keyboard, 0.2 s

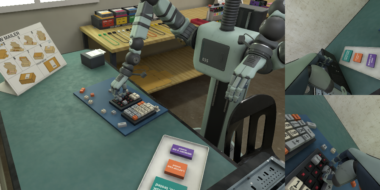R -104 636 952, 0 100 1, -75 1 -66, 14, tips 12 20 104, 13 55 105, 5 37 58, -8 35 51. L 299 377 609, 0 100 0, 74 0 67, 81, tips 13 10 103, 18 -89 104, 3 -89 105, -11 -90 102. Base. Camera 686, 1 55 84, 100 -2 0

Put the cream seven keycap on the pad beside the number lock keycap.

R> a1 r10 w2 e1 z3 thumb 0 2 0 middle 0 -1 3 ring 0 -1 3
